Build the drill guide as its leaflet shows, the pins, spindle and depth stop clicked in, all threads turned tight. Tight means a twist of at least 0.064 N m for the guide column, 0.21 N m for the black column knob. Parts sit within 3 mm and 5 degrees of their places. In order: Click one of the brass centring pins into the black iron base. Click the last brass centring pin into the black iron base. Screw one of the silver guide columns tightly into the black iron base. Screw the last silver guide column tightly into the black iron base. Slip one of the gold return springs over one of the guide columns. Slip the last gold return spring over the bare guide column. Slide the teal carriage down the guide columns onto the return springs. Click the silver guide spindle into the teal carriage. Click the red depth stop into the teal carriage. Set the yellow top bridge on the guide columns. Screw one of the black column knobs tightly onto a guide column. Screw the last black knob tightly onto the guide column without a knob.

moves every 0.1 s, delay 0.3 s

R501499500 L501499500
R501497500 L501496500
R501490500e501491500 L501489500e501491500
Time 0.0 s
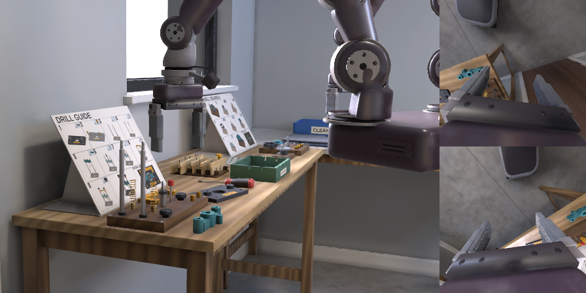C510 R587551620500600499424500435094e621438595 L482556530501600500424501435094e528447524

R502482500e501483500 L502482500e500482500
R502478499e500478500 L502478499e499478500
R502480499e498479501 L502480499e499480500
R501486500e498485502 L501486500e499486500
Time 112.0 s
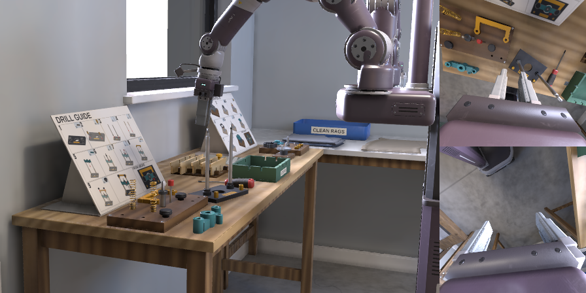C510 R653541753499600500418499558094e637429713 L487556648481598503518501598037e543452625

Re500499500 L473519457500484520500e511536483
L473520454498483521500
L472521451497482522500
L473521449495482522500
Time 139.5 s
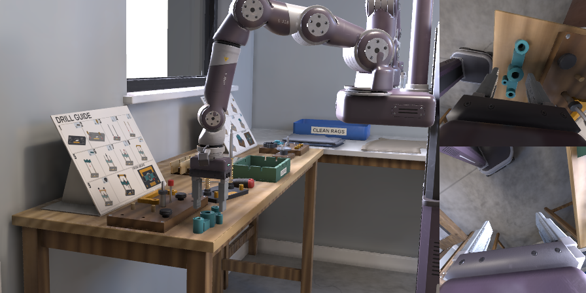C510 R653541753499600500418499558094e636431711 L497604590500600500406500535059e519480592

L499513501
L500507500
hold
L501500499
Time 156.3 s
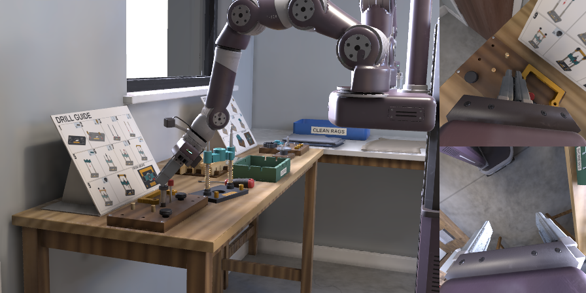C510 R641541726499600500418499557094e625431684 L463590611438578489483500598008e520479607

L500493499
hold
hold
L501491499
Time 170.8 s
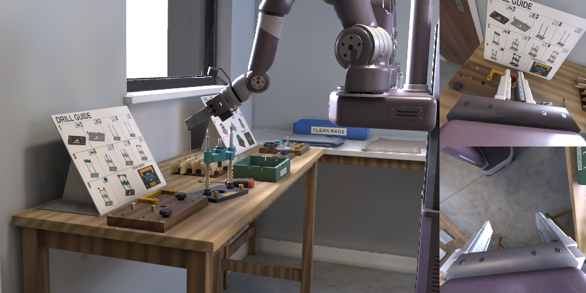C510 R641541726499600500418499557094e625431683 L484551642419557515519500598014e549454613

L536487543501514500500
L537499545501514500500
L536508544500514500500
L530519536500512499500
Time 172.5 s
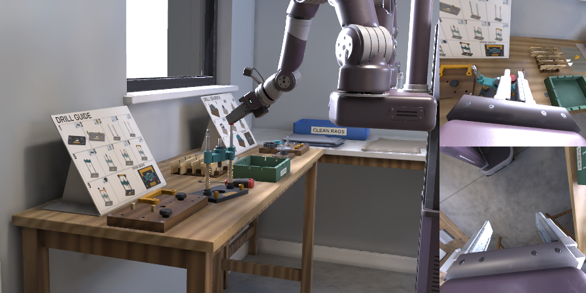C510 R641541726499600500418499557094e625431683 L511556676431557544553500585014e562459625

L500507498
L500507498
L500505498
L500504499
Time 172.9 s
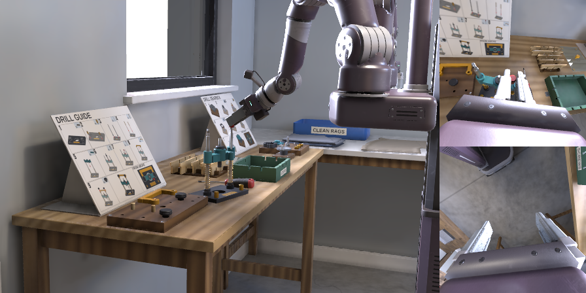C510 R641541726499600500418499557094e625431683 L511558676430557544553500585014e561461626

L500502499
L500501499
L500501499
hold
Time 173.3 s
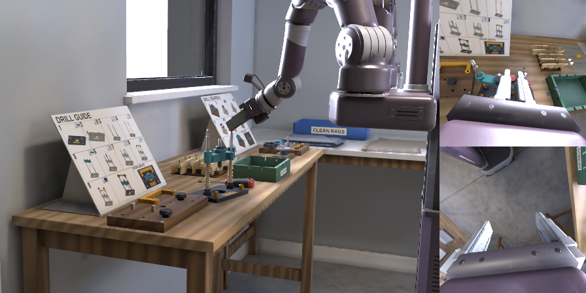C510 R641541726499600500418499557094e625431683 L511560675430557544553500585014e561463627

hold
hold
L500503499
L500508499
L500515499
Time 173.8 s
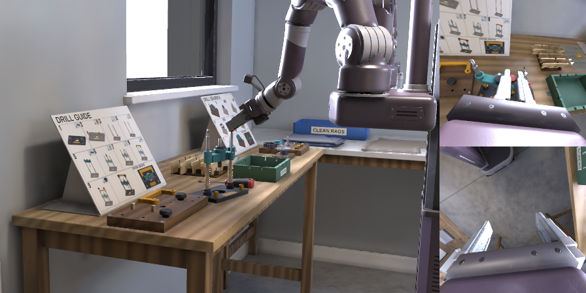C510 R641541726499600500418499557094e625431683 L511561675430557544553500585014e561463627

L500520499
L501523499
L501523498
L500519498
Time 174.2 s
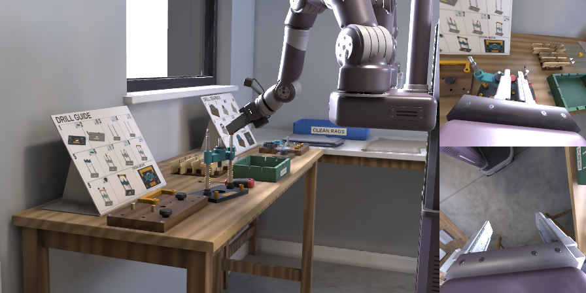C510 R641541726499600500418499557094e625431683 L511566675430557544553500585014e560468630

L500515499
L500511499
L500507499
L500506499
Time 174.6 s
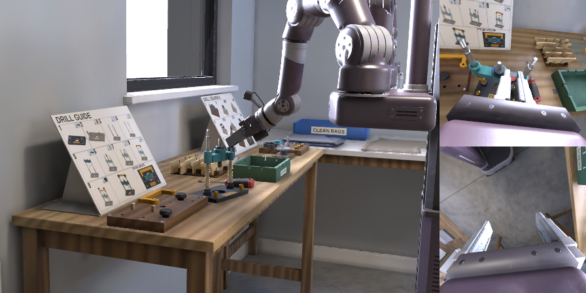C510 R641541726499600500418499557094e625431683 L511575675430557544553500585015e559476632

L500508499
Re500500501 L500511499e501510498
L499513499e500510498
L499512499e500509498
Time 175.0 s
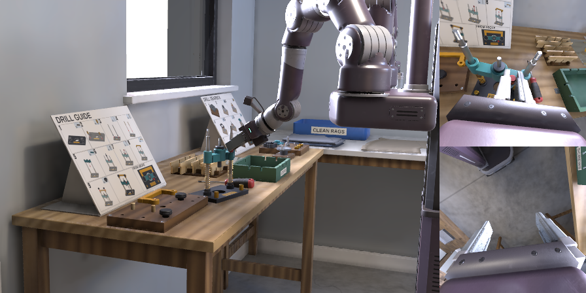C510 R642541726499600500418499557094e625431683 L511577675430556544553500585015e559478633

Re500499501 L499512499e500507498
hold
hold
hold
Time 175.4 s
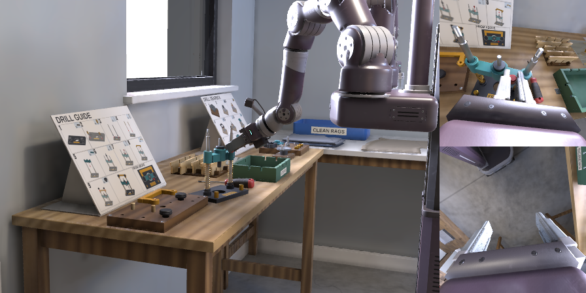C510 R642541726499600500418499557094e625431683 L511578675429554545553500585015e559481632

hold
L499510499
L499508499
L499505499
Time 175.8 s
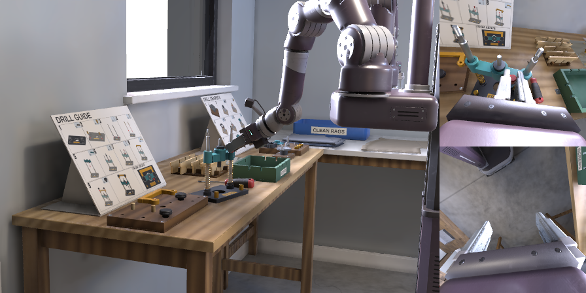C510 R642541725499600500418499557094e625431684 L511578675429554545553499585015e560481631

L499501499
L500498499
L500496499
L500495499
L500494499
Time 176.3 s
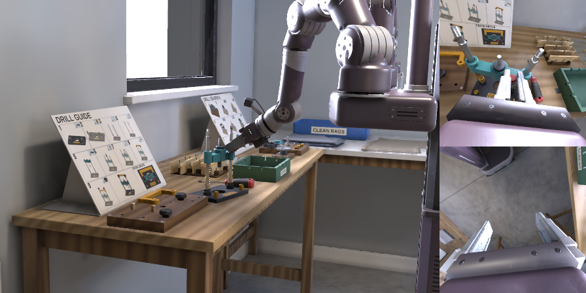C510 R641541726499600500418499557094e625431684 L511578675430557544553500585015e559479631

hold
hold
hold
L500499499
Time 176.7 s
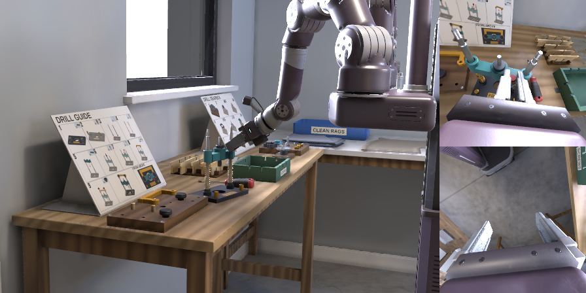C510 R641541726499600500418499557094e625431684 L511577675431557544553499585015e559478631

L500500499
L500501499
L501501499
L501501499
L500501498500500501510
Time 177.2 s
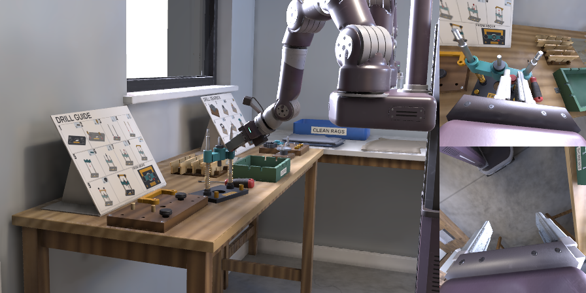C510 R641541726499600500418499557094e625431684 L511577675431557544553499585015e559478631

L500500498500500501507
hold
hold
L500499499
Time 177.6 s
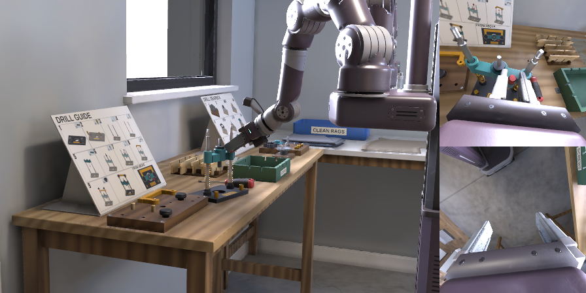C510 R641541726499600500418499557094e625431684 L511578675430557544553500585021e559479631

L500492499
L500483499
L500469499
L499458497500499499500
L495454492499494497500
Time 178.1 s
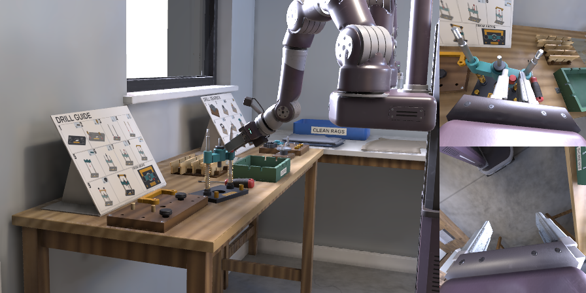C510 R641541726499600500418499557094e625431684 L511576675430557544553500585022e560476630

L487459485497487494500
L476470472495475488500
L467482461494464482515
L465492456496458477500
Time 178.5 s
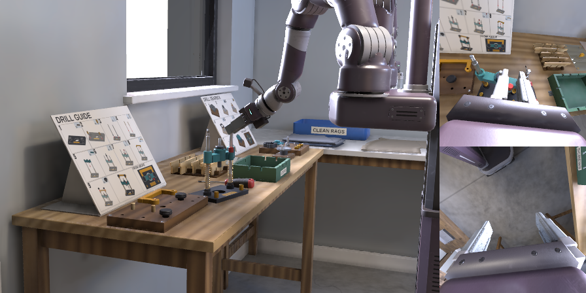C510 R641541726499600500418499557094e625431684 L510559673430559540548499587022e562460624

L465498454499455475500
L467507454502454475500
L469516456506455476500
L471528461510458479500
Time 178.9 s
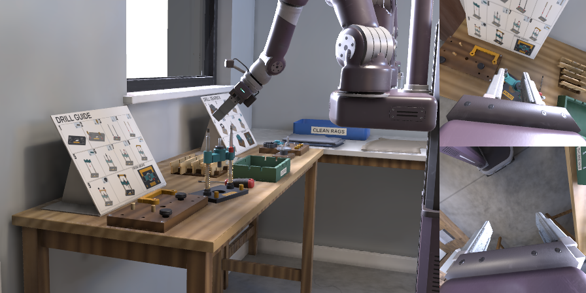C510 R641541726499600500418499557094e625431684 L497552658438579501498498600037e553451622

L472539465512461482500
L475547470513465485500
L477550474513469488500
L480552478512473492500
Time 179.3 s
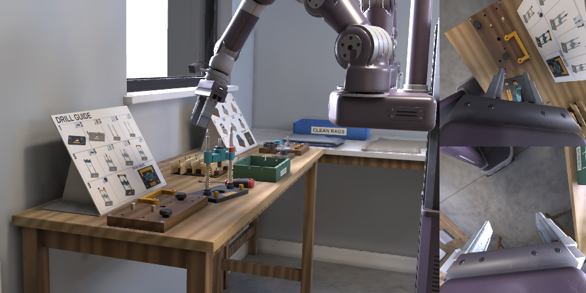C510 R641541726499600500418499557094e625431684 L484561641475595482438499579037e533460617

L484551482510478495500
L489541487508484497500
L493528492506490498500
L496514496503495499500
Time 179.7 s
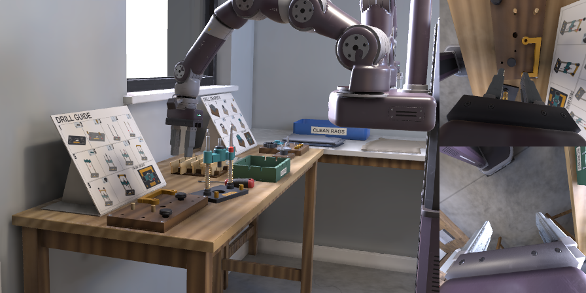C510 R641541726499600500418499557094e625431684 L475583631497600493411500545037e518478609

L499504498501498500500
hold
hold
hold
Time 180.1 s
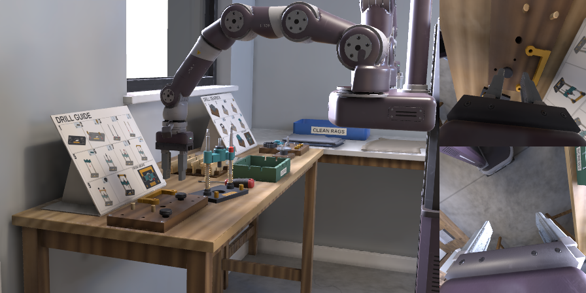C510 R641541726499600500418499557094e625431684 L471593628501600500405501533037e515486607

hold
B503500500
B513500499
B527499499
B538498498
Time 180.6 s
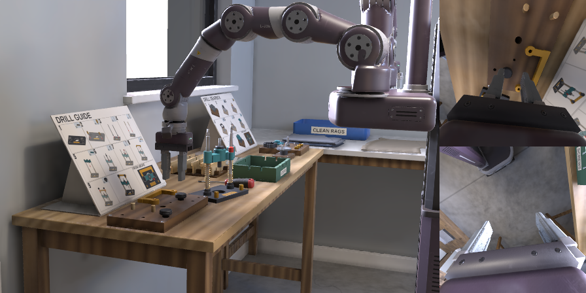C510 R641541726499600500418499557094e625431684 L472593628500600500405500533037e514486607

B540498498
B533498498
B519499499
hold
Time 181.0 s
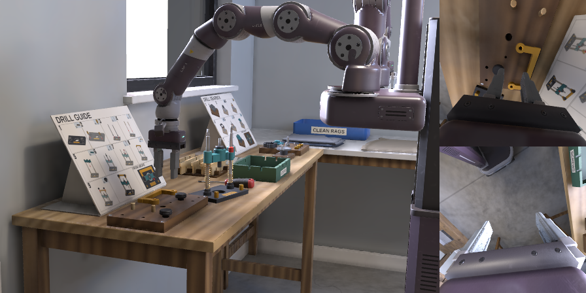C510 R631541730499600500418499557094e612431689 L461593633500600500406500533037e502486613

hold
hold
hold
hold
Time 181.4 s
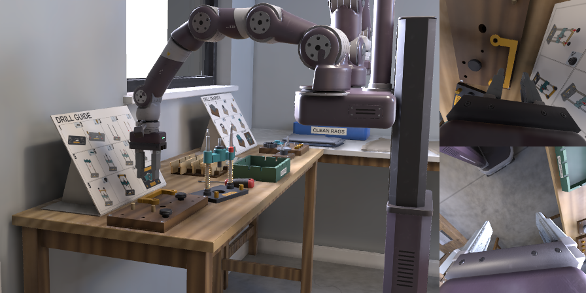C510 R624541733499600500418499558094e608431691 L454593636500600500406500533037e497484615

hold
L500500499
hold
hold
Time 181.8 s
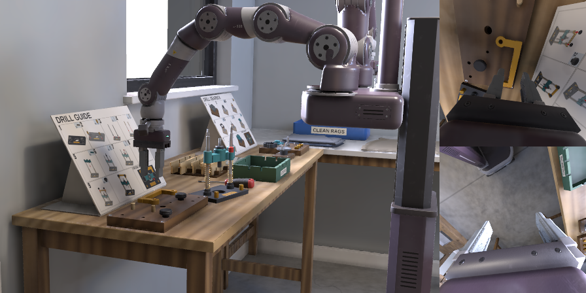C510 R624541733499600500418499558094e608431691 L454593636500600500406500533037e497486615

hold
L500504500
L500509500
L501514500
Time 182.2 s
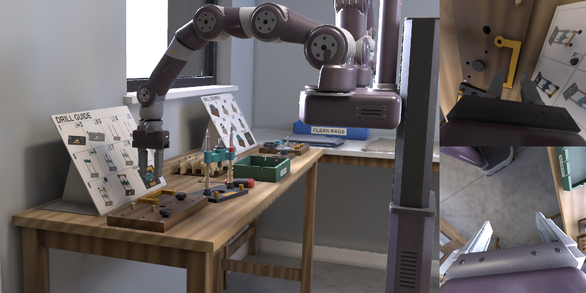C510 R625541733499600500418499558094e608431691 L455593636500600500406500533037e497485615

L501516499
L502515499
L502511499
L501505500
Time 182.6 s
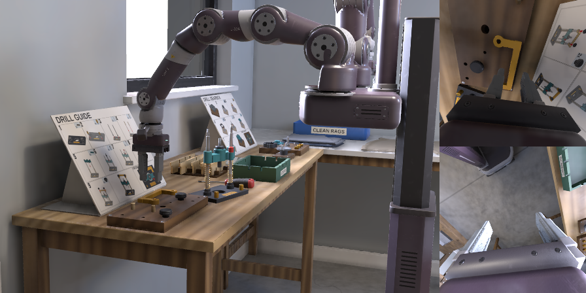C510 R624541733499600500418499558094e608431691 L455598636500600500406500533037e497490615

hold
hold
hold
L500503499
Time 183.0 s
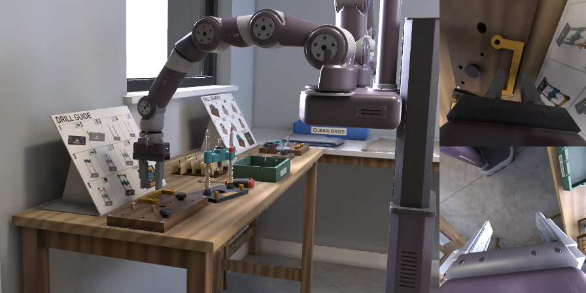C510 R624541733499600500418499558094e608431691 L455602636500600500406500533037e496493615

L500507500
L500511500
L500512501
L501510500
L501505499
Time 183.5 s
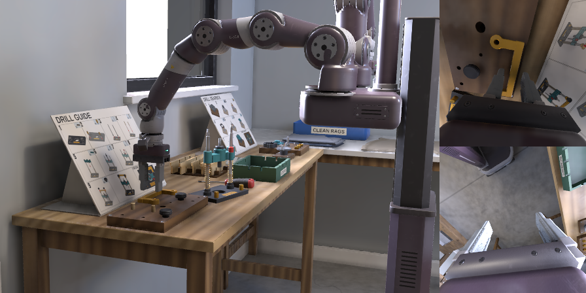C510 R624541733499600500418499558094e608431691 L455604637500600500406500533037e496496616

hold
L500500499
hold
hold
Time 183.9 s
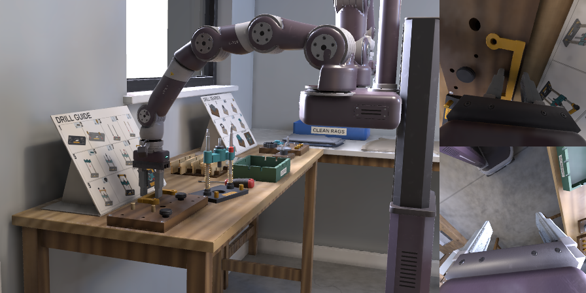C510 R624541733499600500418499558094e608431691 L455608637500600500406500533037e496499616

L501499499
L501499499501500500464
hold
hold
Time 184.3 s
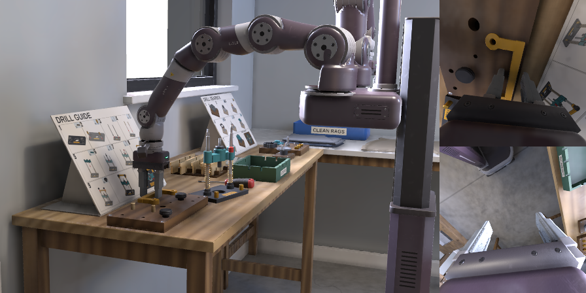C510 R624541733499600500418499558094e608431691 L454608637500600500406500533037e496499616

hold
L501498499
L501496499
L501492499
L501489499
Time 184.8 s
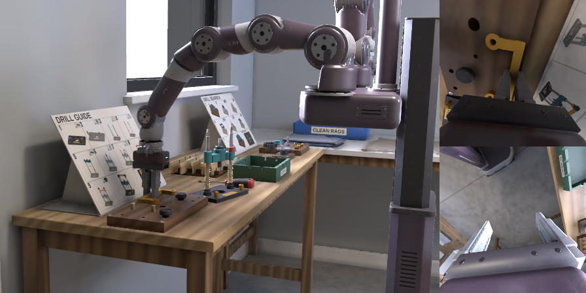C510 R624541733499600500418499558094e608431691 L455608637500600500406500533015e496499616

L500488499
L500489499
L501492499
hold
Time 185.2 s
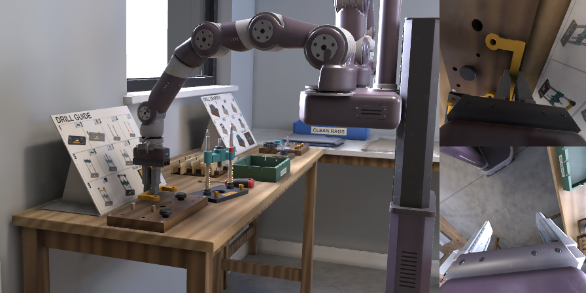C510 R624541733499600500418499558094e608431691 L455604637500600501406500533015e496495616

hold
hold
L502489500
L504478502
